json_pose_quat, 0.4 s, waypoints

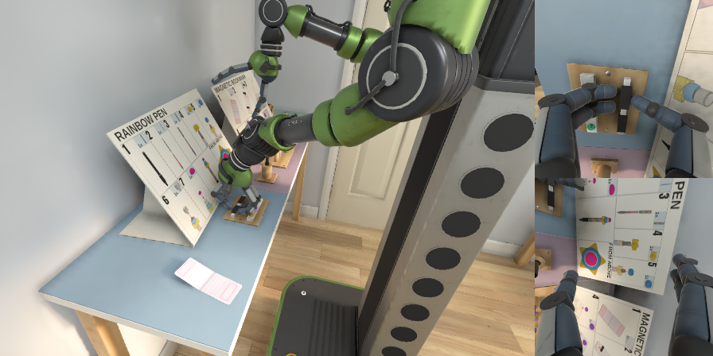R 428 -126 270, 60 29 -74, 70 24 67, 126, tips 0 -75 146, 12 74 147, -12 74 147. L 365 56 12, -1 0 -100, 100 0 -1, 18, tips 0 18 130, 12 -17 130, -12 -17 130. Base. Camera 148 610 463, 20 -84 -50, -96 -26 4
{"right": {"position": [0.428, -0.126, 0.270], "rotation": [0.179, 0.531, 0.767, 0.311], "gripper": 0.126, "thumb": [0.000, -0.075, 0.146], "index": [0.012, 0.074, 0.147], "middle": [-0.012, 0.074, 0.147]}, "left": {"position": [0.365, 0.056, 0.012], "rotation": [0.003, -0.706, -0.708, 0.001], "gripper": 0.018, "thumb": [0.000, 0.018, 0.130], "index": [0.012, -0.017, 0.130], "middle": [-0.012, -0.017, 0.130]}, "base": [0.000, 0.000, 0.000]}

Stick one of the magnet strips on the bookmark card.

{"right": {"position": [0.428, -0.126, 0.269], "rotation": [0.180, 0.531, 0.767, 0.311]}, "left": {"position": [0.365, 0.057, 0.010], "gripper": 0.010, "thumb": [0.000, 0.013, 0.130], "index": [0.012, -0.013, 0.130], "middle": [-0.012, -0.013, 0.130]}}
